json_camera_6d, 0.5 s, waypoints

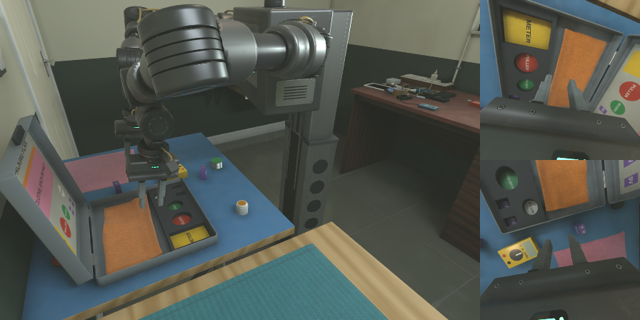R -319 2 868, -8 97 24, -89 4 -45, 32. L -218 101 696, -16 90 40, -87 6 -48, 32. Base. Camera 1329, 0 -87 -49
{"right": {"position": [-0.319, 0.002, 0.868], "rotation": [0.448, 0.253, -0.857, -0.890, 0.039, -0.454], "gripper": 0.032}, "left": {"position": [-0.218, 0.101, 0.696], "rotation": [0.458, 0.432, -0.777, -0.874, 0.060, -0.482], "gripper": 0.032}, "base": [0.000, 0.000, 0.000]}

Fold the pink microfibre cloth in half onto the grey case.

{"right": {"position": [-0.464, -0.055, 0.993], "rotation": [0.449, 0.373, -0.812, -0.893, 0.157, -0.421], "gripper": 0.032}, "left": {"position": [-0.363, 0.042, 0.821], "rotation": [0.450, 0.435, -0.780, -0.891, 0.162, -0.423], "gripper": 0.032}, "base": [0.000, 0.000, 0.000]}
